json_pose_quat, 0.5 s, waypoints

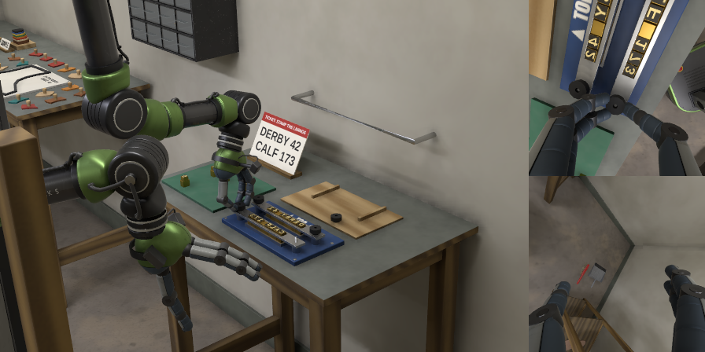R 360 -230 229, 67 -2 -74, 74 -2 67, 126, tips 0 -75 146, 12 74 147, -12 74 147. L 301 460 47, 10 13 -99, -53 -83 -16, 15, tips 0 16 143, 12 -18 146, -12 -14 145. Base. Camera 548 -1251 888, -10 91 -41, 100 8 -4
{"right": {"position": [0.360, -0.230, 0.229], "rotation": [0.259, 0.670, 0.649, 0.250], "gripper": 0.126, "thumb": [0.000, -0.075, 0.146], "index": [0.012, 0.074, 0.147], "middle": [-0.012, 0.074, 0.147]}, "left": {"position": [0.301, 0.460, 0.047], "rotation": [0.076, -0.956, 0.280, -0.032], "gripper": 0.015, "thumb": [0.000, 0.016, 0.143], "index": [0.012, -0.018, 0.146], "middle": [-0.012, -0.014, 0.145]}, "base": [0.000, 0.000, 0.000]}

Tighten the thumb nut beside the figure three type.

{"right": {"position": [0.360, -0.230, 0.230], "rotation": [0.258, 0.670, 0.649, 0.250]}, "left": {"position": [0.305, 0.459, 0.047], "rotation": [0.045, -0.793, 0.608, -0.016], "gripper": 0.000, "thumb": [0.000, -0.004, 0.134], "index": [0.012, 0.003, 0.137], "middle": [-0.012, 0.000, 0.139]}}
